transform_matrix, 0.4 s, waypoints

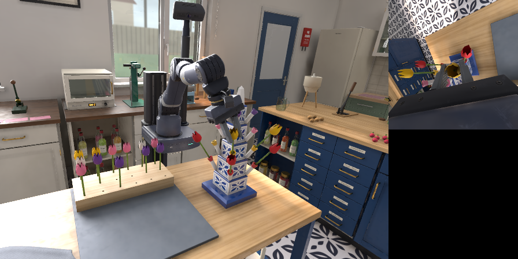R 712 -66 294, 20 37 -91, 0 -93 -38, 29. Base. Camera 1230 -529 553, -81 49 -34, 50 86 5
matrix: 0.981 -0.002 0.195 0.712 -0.076 -0.926 0.370 -0.066 0.180 -0.377 -0.908 0.294; gripper: 0.029
base: 0.000 0.000 0.000

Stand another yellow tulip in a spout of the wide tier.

matrix: 0.981 -0.002 0.196 0.712 -0.076 -0.926 0.370 -0.066 0.181 -0.377 -0.908 0.294; gripper: 0.052
